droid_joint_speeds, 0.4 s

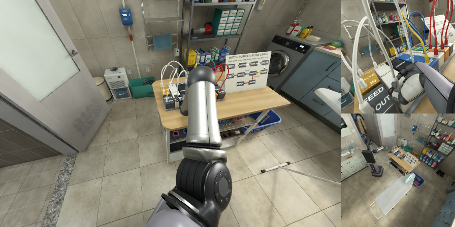R joints 134 51 -33 97 -8 51 72, 427 -610 854, 89 -17 -42, -18 -98 2, 3, tips 17 27 91, 16 48 92, 6 38 53, -8 36 48. Torso joints 713. Base. Head -55 48. Camera 95 -67 1385, 39 -55 -74, -82 -58 0

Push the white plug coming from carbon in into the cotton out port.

[-0.12, 0.02, 0.07, -0.03, 0.04, 0.13, -0.09, 1.00, 0.000, 0.000, 0.000, 0.000, 0.000, 0.000, 0.000, 0.000, 0.000, 0.000, 0.000, 0.000, 0.000, 0.000, 0.000, 0.000, 0.00, 0.00]
